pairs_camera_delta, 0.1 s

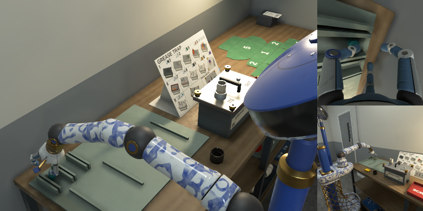R -431 228 1397, -39 52 75, -51 -81 30, 56, tips 0 -34 146, 32 18 147, -32 19 147. Base. Camera 1057, -1 -81 -59

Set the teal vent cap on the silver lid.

position x=+7 y=+5 z=-3 rotation rx=+0.1 ry=+0.0 rz=+0.0 grip=+3 thumb thumb_x=+0 thumb_y=-5 thumb_z=+2 index index_x=+0 index_y=+0 index_z=+0 middle middle_x=+0 middle_y=+0 middle_z=+0
